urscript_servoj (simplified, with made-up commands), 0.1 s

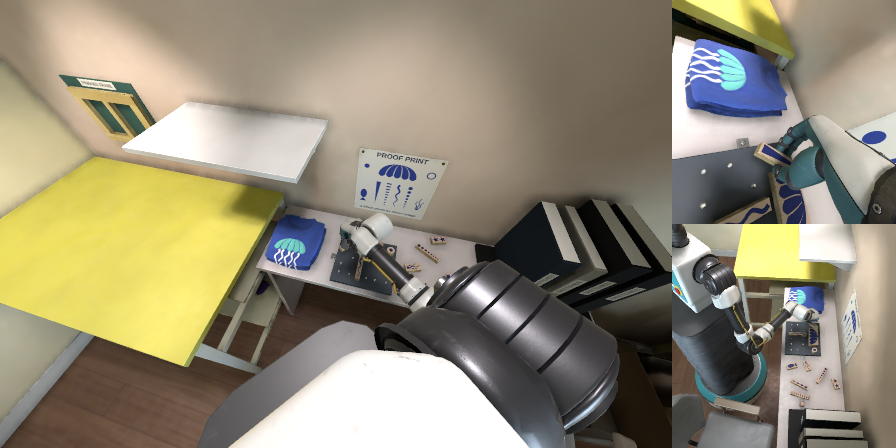R joints -6 24 99 21 -54 4, 420 -361 83, 0 0 -100, 100 0 0, 14, tips 15 32 125, 24 60 125, 6 61 125, -10 43 56, -22 42 51. Torso joints 410. Base. Head -34 52. Camera 60 -52 805, 50 -35 -79, -57 -82 0
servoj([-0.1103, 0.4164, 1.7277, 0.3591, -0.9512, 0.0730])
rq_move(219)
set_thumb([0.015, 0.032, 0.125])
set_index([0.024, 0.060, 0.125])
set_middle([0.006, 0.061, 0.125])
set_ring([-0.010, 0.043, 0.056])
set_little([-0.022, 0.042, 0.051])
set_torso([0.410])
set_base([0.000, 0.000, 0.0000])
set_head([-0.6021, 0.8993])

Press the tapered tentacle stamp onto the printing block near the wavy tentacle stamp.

servoj([-0.0996, 0.4185, 1.7090, 0.3694, -0.9464, 0.0645])
rq_move(255)
set_thumb([0.016, 0.044, 0.121])
set_index([0.022, 0.052, 0.123])
set_middle([0.006, 0.057, 0.123])
set_ring([-0.010, 0.042, 0.056])
set_little([-0.021, 0.042, 0.051])
set_base([-0.029, 0.031, -0.0031])
set_head([-0.5991, 0.8985])
